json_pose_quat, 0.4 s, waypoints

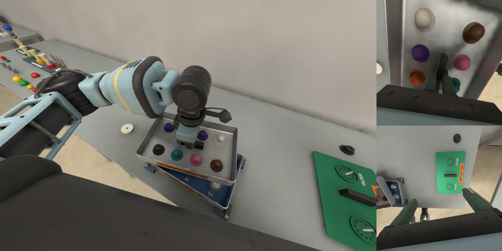R 410 -402 1150, 0 0 -100, 0 -100 0, 110. L 406 66 928, 0 1 -100, -100 3 0, 14. Base. Camera 194 19 1287, 61 15 -78, 25 -97 0
{"right": {"position": [0.410, -0.402, 1.150], "rotation": [0.000, 1.000, 0.000, 0.000], "gripper": 0.110}, "left": {"position": [0.406, 0.066, 0.928], "rotation": [0.002, -0.697, 0.717, 0.005], "gripper": 0.014}, "base": [0.000, 0.000, 0.000]}

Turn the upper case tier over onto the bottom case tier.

{"right": {"position": [0.409, -0.402, 1.150]}, "left": {"position": [0.386, 0.039, 0.912], "rotation": [0.001, -0.607, 0.795, 0.004], "gripper": 0.000}}
